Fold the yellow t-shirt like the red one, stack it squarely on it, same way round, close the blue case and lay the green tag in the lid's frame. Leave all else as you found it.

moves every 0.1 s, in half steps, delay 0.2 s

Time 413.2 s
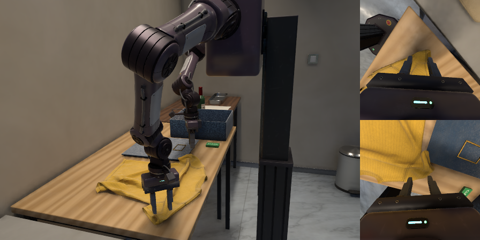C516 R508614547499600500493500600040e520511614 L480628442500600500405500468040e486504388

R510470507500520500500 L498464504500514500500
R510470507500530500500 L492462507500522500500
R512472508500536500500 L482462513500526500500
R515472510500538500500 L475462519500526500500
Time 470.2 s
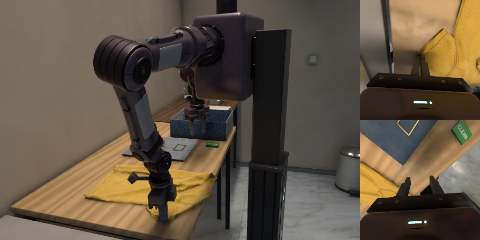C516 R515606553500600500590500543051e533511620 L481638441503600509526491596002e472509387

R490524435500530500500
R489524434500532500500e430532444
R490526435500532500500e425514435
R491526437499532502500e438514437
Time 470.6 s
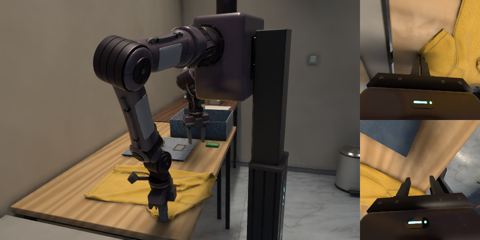C516 R513612539500600500598500522051e517519608 L481638441503600509526491596002e472509387

R490526439499532502500e454526441
R490526439500530500500e454520436
R490524439500526500500e456514433
R490524436500522500500e465522435
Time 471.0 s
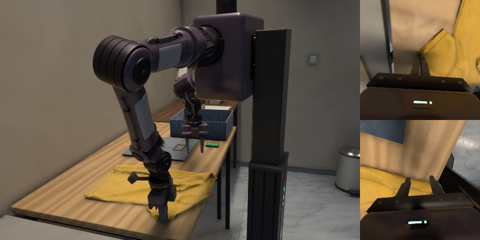C516 R510618525500600500600500498051e504523593 L481638441503600509526490596002e472509387

R490522436500518500500
R489520438499516502500
R489520443499516502500
R491522451500514500500
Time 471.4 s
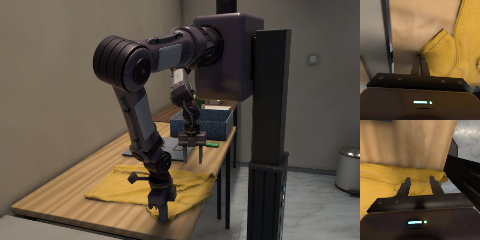C516 R507623511500600500599500483051e498529579 L481638441503600509526490596002e472509387

R493520461500514500500
R496520473499514502500
R498520486499512502500
R503522495498508499500
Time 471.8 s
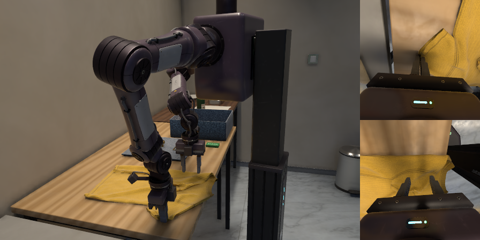C516 R505628502500600500596500472051e497535570 L481638441503600509526490596002e472509387

R501520498
R502518501
R502518501
R504518502
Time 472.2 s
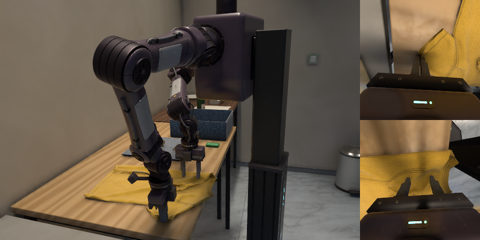C516 R505633501501600500595499468051e498537570 L481638441503600509526490596002e472509387

R504516502e508514502
Re508512502
R502502501
hold
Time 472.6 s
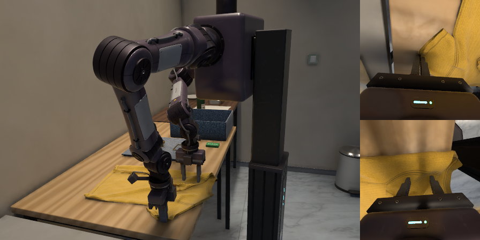C516 R505636501501600500595499468051e500540570 L481638441503600509526490596002e472509387

hold
R504498506
R506498510
R508500511
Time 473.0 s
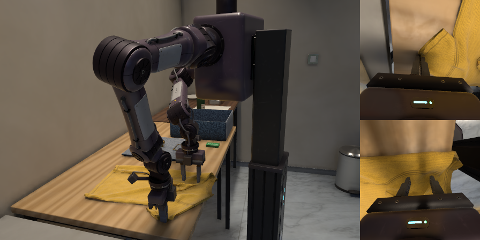C516 R505636501501600500595499468051e500540571 L481638441503600509526490596002e472509387

R508500511
R506500510
R506500510
R506500510
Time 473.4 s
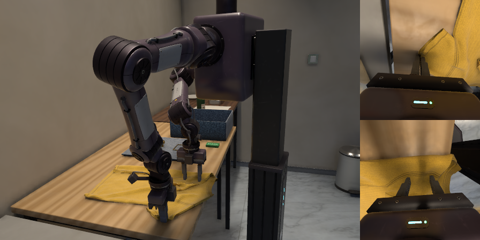C516 R507636504500600500595499468051e500540573 L481638441503600509526490596002e472509387

R506498510
R504498509501498503500
R505500507
R506500505500500500500
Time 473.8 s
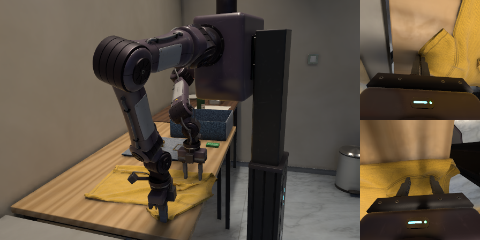C516 R507636506500600500595500469051e501539574 L481638441503600509526490596002e472509387

R505500507
R505500507
R504500504
R503498504
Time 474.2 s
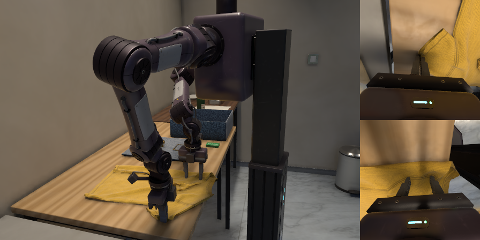C516 R508636507500600500595500469051e501539576 L481638441503600509526490596002e472509387

R503498504
R503498504
R504496502
R504490502
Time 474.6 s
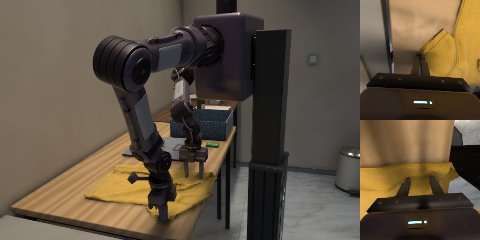C516 R508636508500600500595500469051e501539576 L481638441503600509526490596002e472509387

R502484501
R501480503
R501478503
R504476502
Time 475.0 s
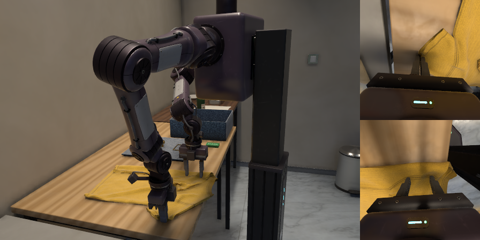C516 R508633508500600500595500469051e501538577 L481638441503600509526490596002e472509387

R504476502
R504476502
R503478504
R502480505e490480502
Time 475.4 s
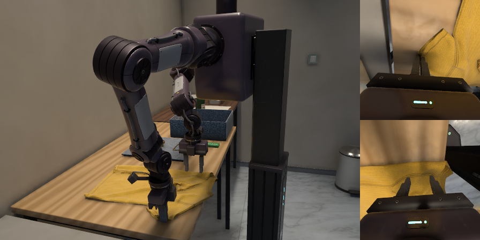C516 R509628508500600500595500469051e500536578 L481638441503600509526490596002e472509387

R504482509e487472500
R506482514e489470504
R507480517e494472512
R507480522e500478518
